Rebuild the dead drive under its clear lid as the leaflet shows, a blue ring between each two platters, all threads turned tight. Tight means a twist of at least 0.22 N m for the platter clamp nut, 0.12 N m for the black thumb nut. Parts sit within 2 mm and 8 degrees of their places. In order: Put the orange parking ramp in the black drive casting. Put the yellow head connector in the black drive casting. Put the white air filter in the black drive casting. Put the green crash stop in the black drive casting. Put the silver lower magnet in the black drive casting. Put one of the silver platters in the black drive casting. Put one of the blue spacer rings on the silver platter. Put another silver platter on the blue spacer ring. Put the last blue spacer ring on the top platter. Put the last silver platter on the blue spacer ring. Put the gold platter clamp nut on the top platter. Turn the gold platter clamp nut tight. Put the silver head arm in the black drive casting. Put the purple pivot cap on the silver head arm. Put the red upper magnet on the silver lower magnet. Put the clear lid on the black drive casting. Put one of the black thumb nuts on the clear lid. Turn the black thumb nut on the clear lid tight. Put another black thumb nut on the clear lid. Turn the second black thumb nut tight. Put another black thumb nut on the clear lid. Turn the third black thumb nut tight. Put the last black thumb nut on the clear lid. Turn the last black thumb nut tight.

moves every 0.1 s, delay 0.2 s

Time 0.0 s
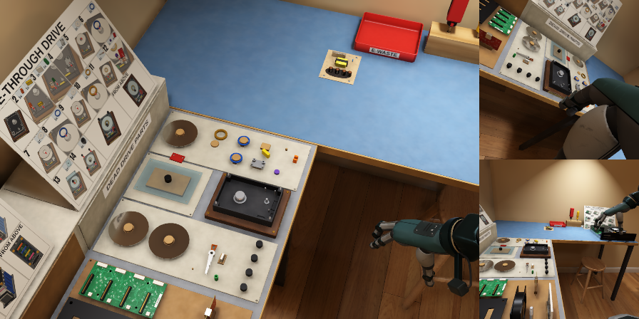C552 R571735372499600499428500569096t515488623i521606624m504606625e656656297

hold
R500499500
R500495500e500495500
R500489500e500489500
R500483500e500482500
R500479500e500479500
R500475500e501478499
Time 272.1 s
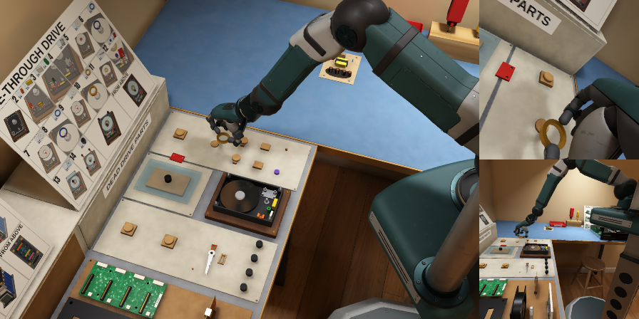C552 R487778481496600497426499567018t517523607i518568608m506544566e548648438

R513498438499491500500
R512499440500491500500m500501499
R510502448500491500500
R507506459499493499500
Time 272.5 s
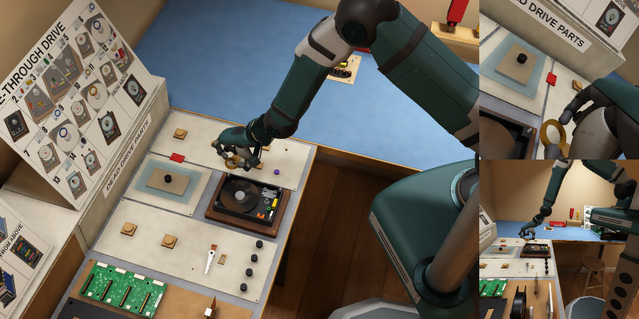C552 R493776456497600496418499558018t517523607i518568608m506544563e546640428

R503507475499496499500
R501507487499498500500
hold
R500502498
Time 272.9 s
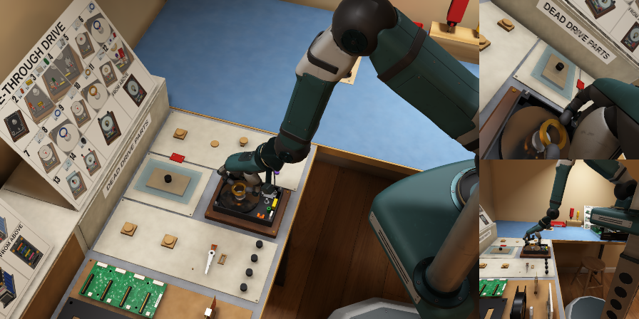C552 R496778443498600496414500551018t517523607i518568608m506545563e543640424

hold
hold
R501501500503496499500
R501503500506492499500
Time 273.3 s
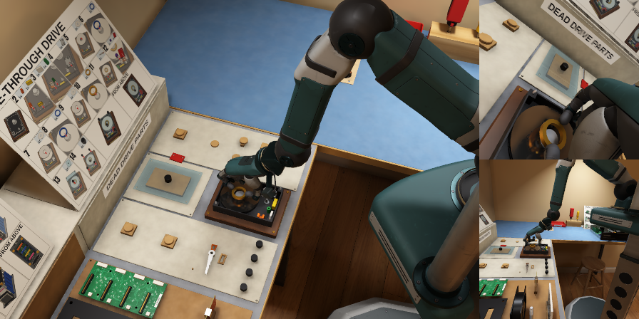C552 R496779442497600495414500551018t517523607i518568608m506545563e543641423

R501505500505493499500
R501506500
R500504500
R500502500
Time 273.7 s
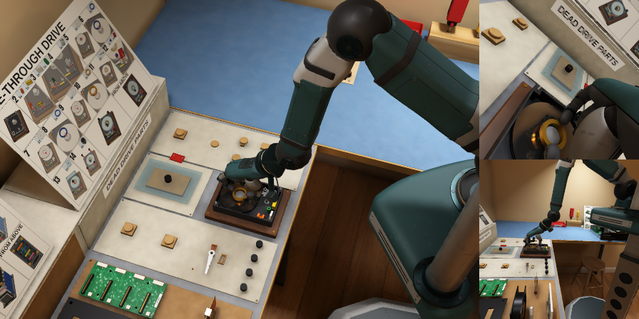C552 R496781442499600501410499543018t517523607i518568608m506545563e542642424

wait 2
Rt500502499i500497499
Rt500500501i500499500
Rt500498500i500502500
Rt500495500i500505500
Rt498491502i498512501m500499503
Rt499487511i498519515m500499506
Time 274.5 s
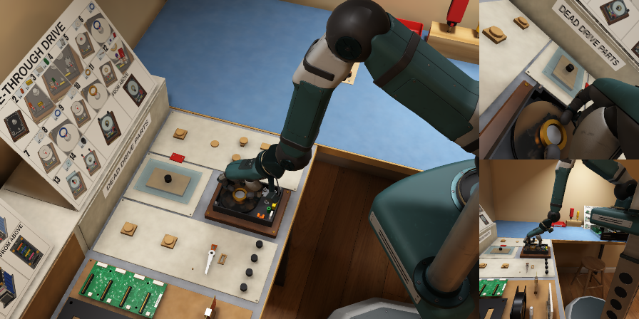C552 R496781442499600501410498543020t517522607i517569608m506545563e542643424

Rt499484516i498518517
Rt499486514i500512513m500500506
Rt498487508i501511506m500500506
Ri501509502
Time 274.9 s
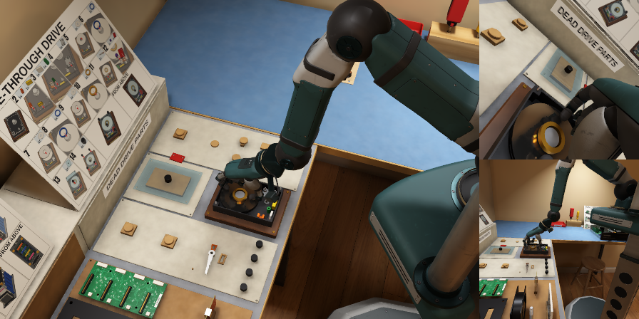C552 R496778442497600502410497544038t515511620i515584623m506544568e543641423

Rt501489500i500511500
R502514499500499499500t502489499i500512499m500500501
R501509500t501496499i500513498
R501501500t501504499i501505499m500500499
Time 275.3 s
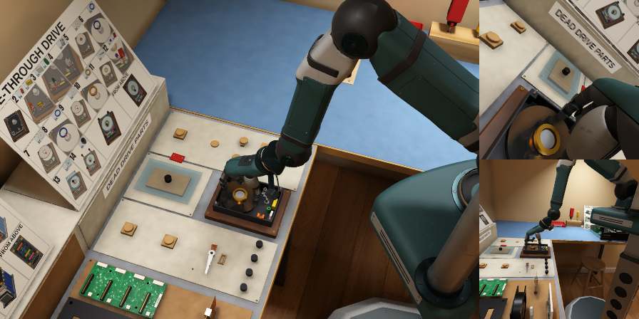C552 R496778442498600501410498544046t515505625i515588627m506543574e543641423

R499493500501495495500t500508500i501499499m500500497
R497488500504487488500i500498500
R496485499506478481500m500500497
R497486498506470475500t500493500i500503499m500500503
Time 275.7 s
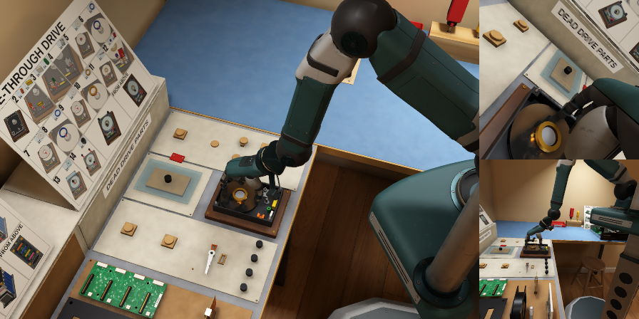C552 R496777442504600503408502539044t516508624i516589627m506544572e545638422

R497488498504464472500
R498488498502461472500
R499489497500460474500
R499489497498459475500
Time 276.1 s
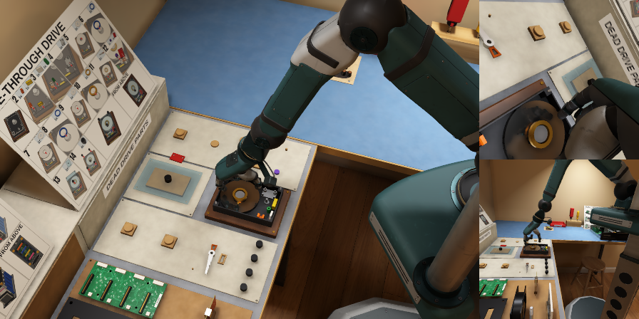C552 R496771442533593518406534498049t515503624i515591626m506543574e545635419

R500492497497456480500t500499500
R501495497498451487500
R502498497499447493500
R502500497500445497500
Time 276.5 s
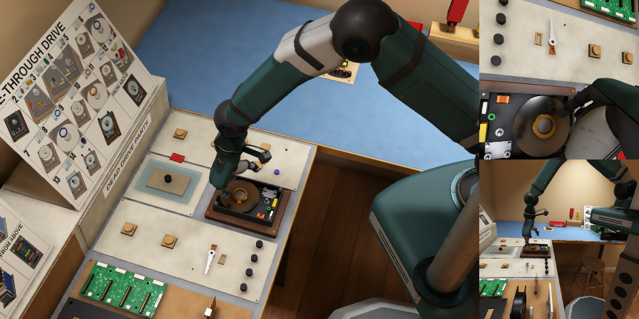C552 R497767441542581541438559448051t515502624i516592626m506543574e542639417

R503502498500445499500
R503502499500445500500
R503501501500445500500
R503501501500446500500
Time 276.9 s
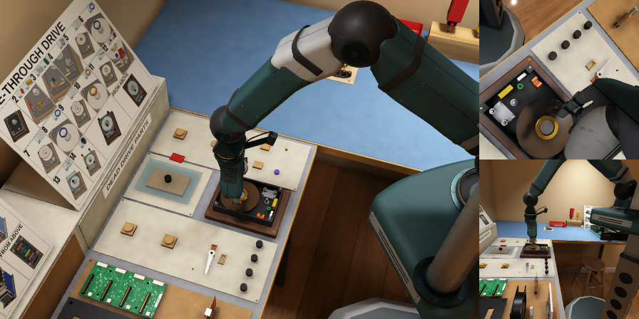C552 R496767441504580560495560420051t515501624i516592626m506543574e542637415

R502502502500450500500
R502501502500456500500
R501501502500464500500
R501501501500474500500
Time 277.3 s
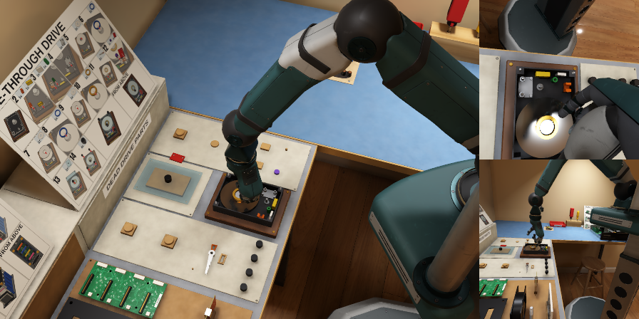C552 R495767441462580547550560437051t515501624i516592626m506543574e544635415

R500501501500484500500
hold
hold
hold
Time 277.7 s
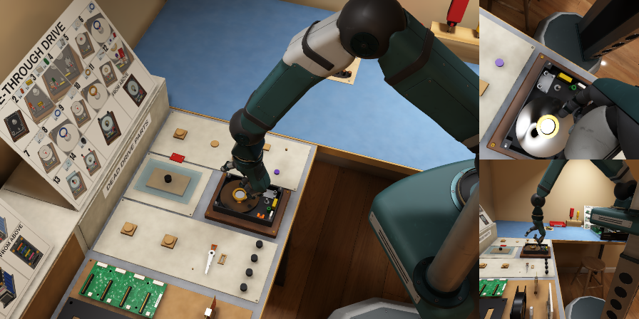C552 R495768441449580532567560457051t515501624i516592626m506543574e545634416

R500504500
R500507500
R500508501
R500507501
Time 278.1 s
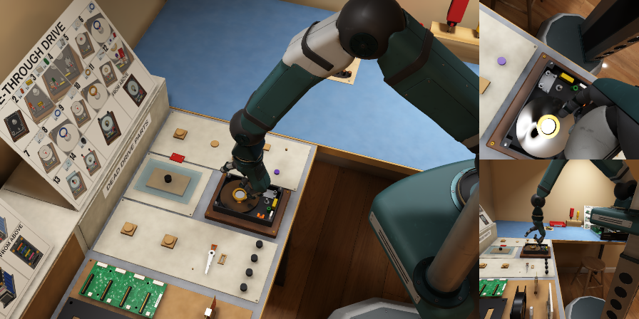C552 R495769441449580532567560457051t515501624i516592626m506543574e544635416

hold
hold
hold
hold
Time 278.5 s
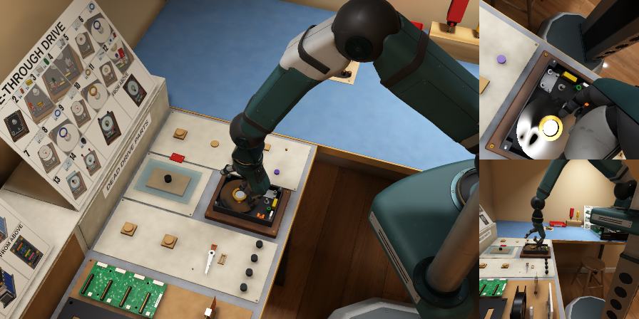C552 R495771441449580532567560457051t515501624i516592626m506543574e543636417

R496500502
R493500504500504500500i499501500
R495500504500524500500
R498500503500545500500i500499500
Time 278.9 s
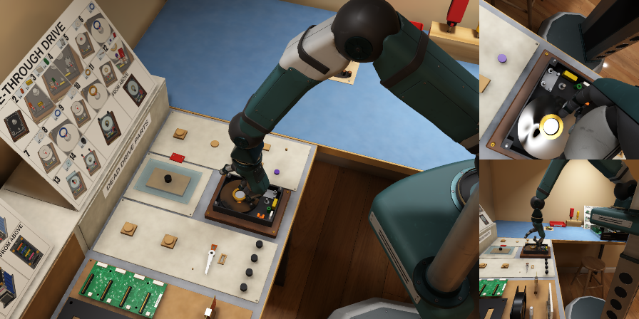C552 R494771442450580533567560456052t515501624i515594625m506543574e543637417

R500501502500557500500i500497500
R500501502500560501500
R501501502501561501500i499496500
R500500502501561501500i499496500
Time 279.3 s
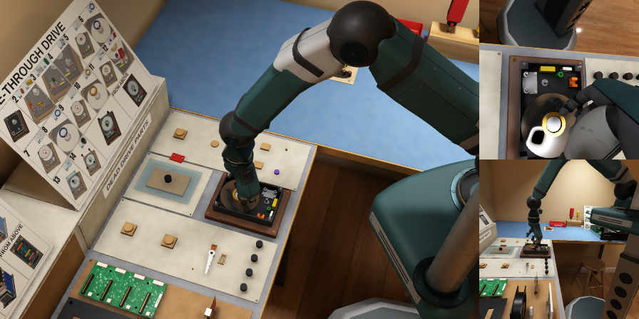C552 R495771444484580558522560423053t515501624i516595625m506543574e541639417

R500500501500560500500i499495500
R501501501500560500500i498494501
R501500501501561501500i498494501
R502500500501561501500i498494501
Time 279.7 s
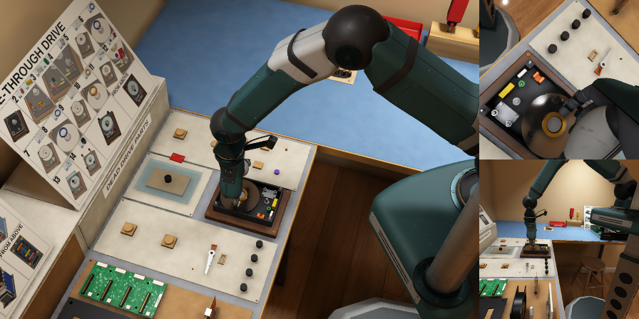C552 R498771443533580551458560432053t515501624i516595625m506543574e540642418

R502501500500561501500i499493501
R502501500500561500500i499493501
R502500499500560500500i500492501
R502500499500560500500
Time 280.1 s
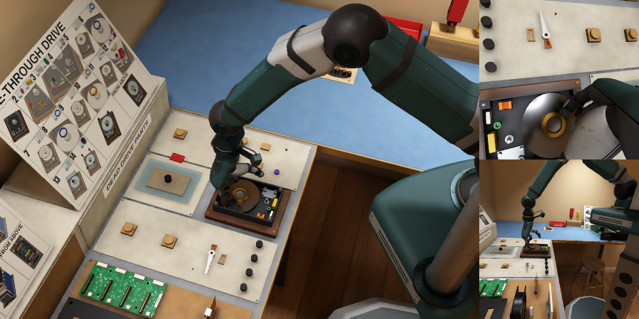C552 R499771441559580509421560488052t515501624i515594625m506543574e541643421

R502500498500561500500
R502501498500561500500
R502501498500561500500i499492501
R502500498499560499500
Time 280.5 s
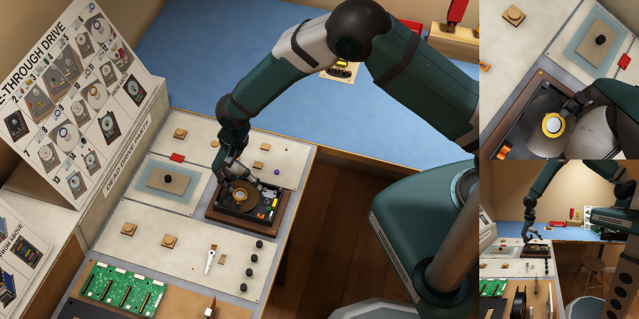C552 R498771439546580462438560551052t515501624i515593625m506543574e543641423

R501500498499560499500
R501501497499560499500i500491501
R501501497500560499500
R500501498500560499500
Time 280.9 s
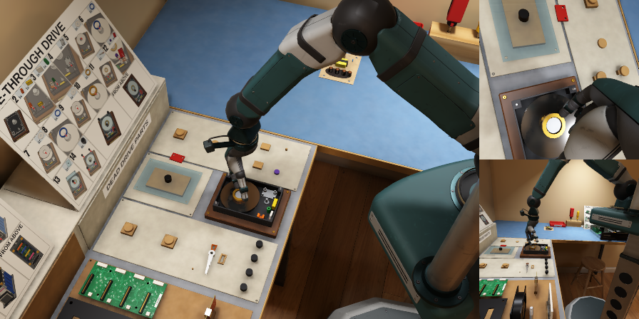C552 R496771438502580440497560580052t515501624i515594625m506543574e544639424

R500501498500560499500
R499501498500561499500
R499500498500560500500i499490500
R498501498500560500500
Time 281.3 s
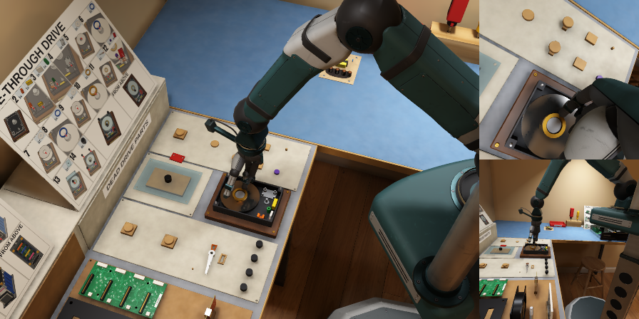C552 R494771439456580459558560555052t515501624i515594625m506543574e545637422

R498501499500560500500
R498500500500556500500i500490501
R501500499500537500500i500490501
R505500499500512500500
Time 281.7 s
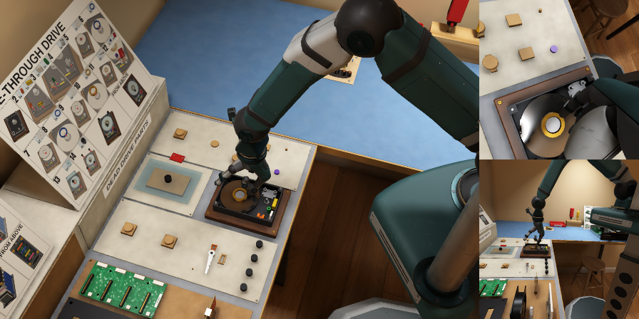C552 R493771441440580504580560495052t515501624i515592625m506543574e544636419

R504500500500480501500
R502500502500456501500i500496500
R500500503500444500500i501500500
R499500503500440500500i501503500
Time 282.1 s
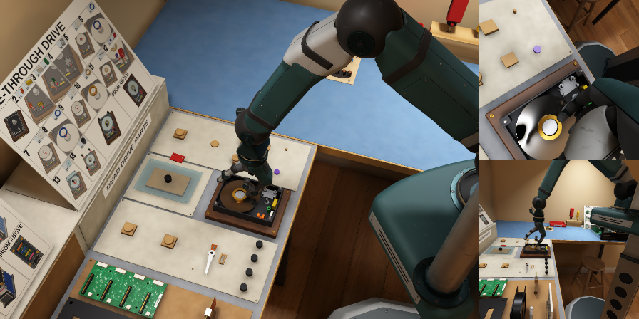C552 R495771440440580494579560509047t515501624i514583626m506543574e545636419

R498500502500440500500i501505500
R498501501500440500500i501506500
R498501501500441500500i500506500
R498500501500441501500i500505500
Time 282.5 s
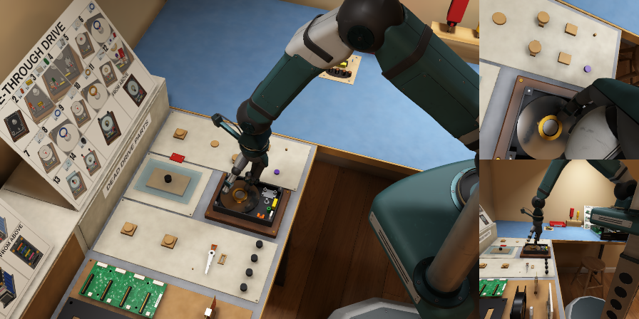C552 R495771440465580451546560565049t515501624i515588626m506543574e545637423

R498499501500440501500
R498500500500440500500
R498500499500440500500
R497500499500441500500
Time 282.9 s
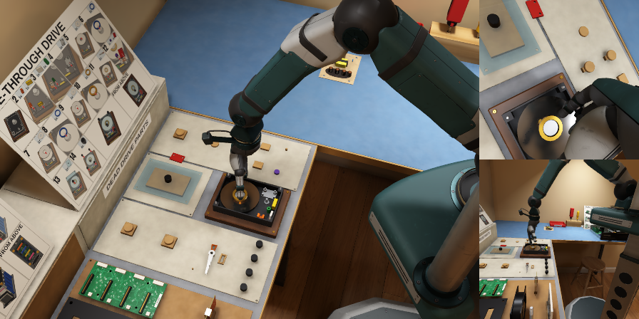C552 R496771440514580441482560578052t515501624i515592626m506543574e544640425

R498500498500440500500
R499500498500440500500i500500499
R500500498500440500500
R500500498500441500500
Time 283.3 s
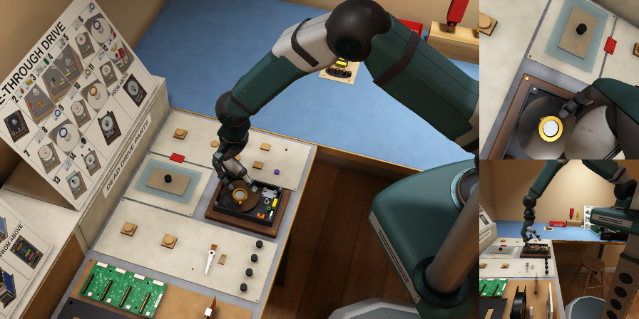C552 R497771440553580471430560538052t515501624i515592626m506543574e542643423

R500500497500441500500
R500500497500440500500
R501500498500440500500i500500501
R502500499500441500500
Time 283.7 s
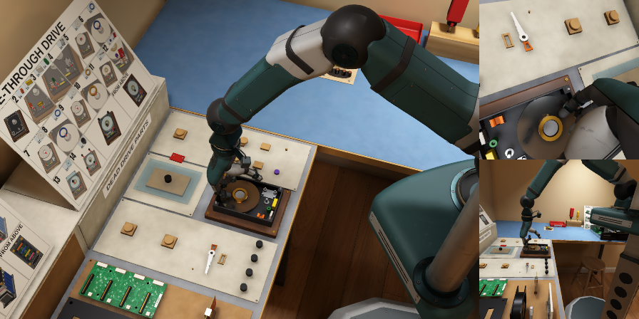C552 R497771441556580521425560473052t515501624i515592625m506543574e540644420

R502500498500441500500
R503500498500440500500
R503500499500440500500
R503500500500441499500
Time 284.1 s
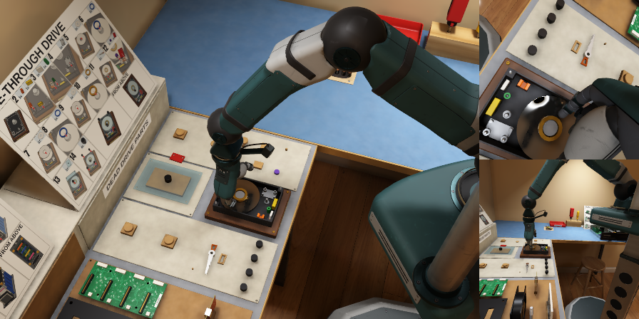C552 R496771442521580556471560426052t515501624i515592626m506543574e540641417

R502500501500440499500i500501499
R502500501500440500500
R502500501500441500500
R502499501500444500500
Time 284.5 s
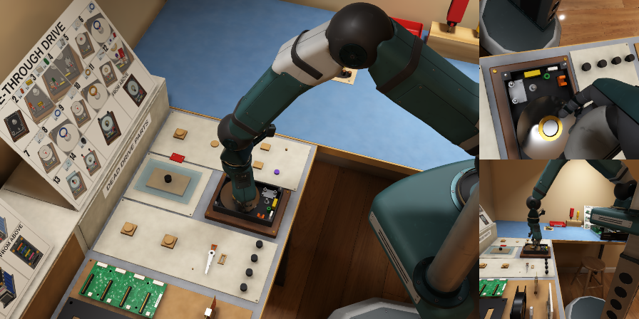C552 R495771442473580554536560429052t515501624i515592625m506543574e542638416

R501499501500464500500
R501500501500485500500
hold
R500500500
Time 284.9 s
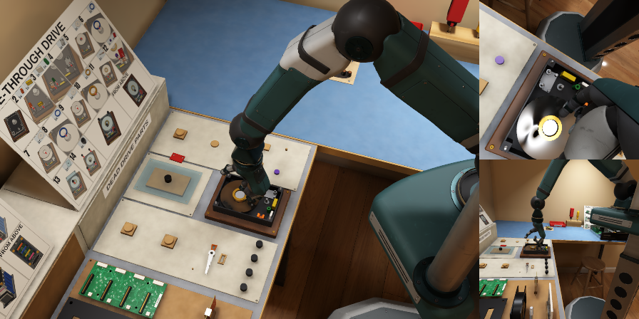C552 R495771441449580532567560457052t515501624i515593625m506543574e543636417

R499500500
R496500502
R494500504500505500500
R496500505500524500500
R498500503500545500500i500499501
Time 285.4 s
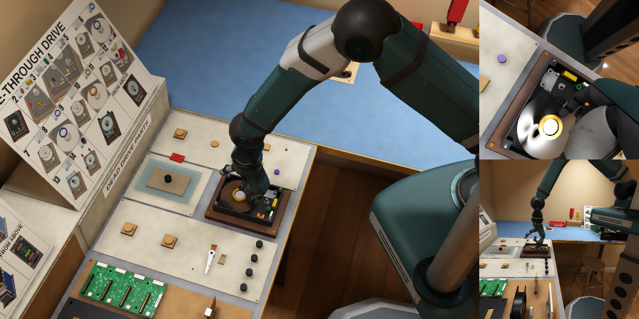C552 R494771442449580532567560457052t515501624i515593625m506543574e543637417

R499500502500557500500i500497501
R500500502500560500500
R501501502501560501500i499495501
R501501501501560501500
